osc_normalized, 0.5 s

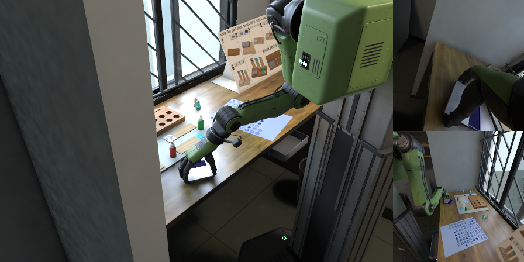R 330 -212 765, 1 0 -100, 99 -14 1, 86, tips 15 -7 124, 24 94 126, 6 94 126, -10 43 55. Base. Camera 695 594 1552, -34 -75 -57, -91 42 -2

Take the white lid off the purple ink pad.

[0.000, 0.000, 0.000, 0.000, 0.000, 0.000, -1.00, -0.001, -0.042, -0.009, 0.001, 0.072, -0.006, 0.000, 0.105, -0.004, 0.000, -0.003, 0.038, 0.000, 0.000, 0.000]
